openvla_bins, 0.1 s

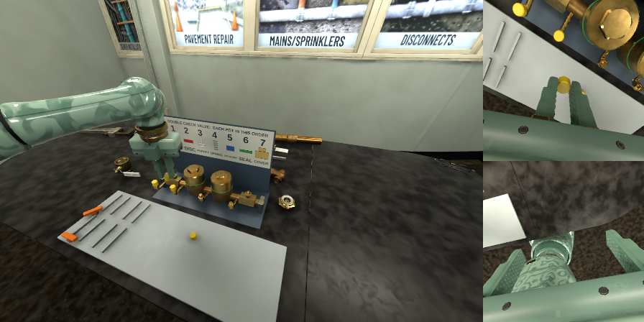R 304 19 129, 1 81 59, 94 20 -28, 110. L -217 36 494, -1 82 58, 100 1 1, 18. Base. Head 6 36. Camera 499, 0 -81 -59

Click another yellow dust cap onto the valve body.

128 128 128 128 128 128 255 145 130 132 129 131 129 18 128 128 128 128 128
